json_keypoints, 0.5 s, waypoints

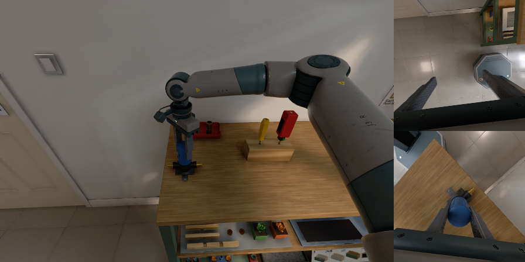R 595 -5 97, 0 0 -100, 83 56 0, 51. L 342 478 287, 0 0 -100, 0 -100 0, 128. Base. Head -6 36. Camera 142 -7 521, 81 -9 -58, -10 -99 0
{"right": {"points": [594.8, -5.3, 217.3, 565.5, -25.2, 97.3, 624.1, 14.6, 97.3]}, "left": {"points": [342.7, 478.1, 407.2, 342.4, 403.9, 287.3, 342.5, 551.9, 287.0]}, "base": [0.0, 0.0, 0.000], "head": [-0.105, 0.620]}

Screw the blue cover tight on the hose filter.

{"right": {"points": [594.8, -5.4, 217.3, 544.6, -38.7, 97.4, 644.8, 27.4, 97.1]}, "left": {"points": [342.7, 478.0, 407.0, 342.6, 403.9, 287.1, 342.6, 551.9, 287.0]}, "base": [0.0, -0.2, 0.000], "head": [-0.102, 0.620]}
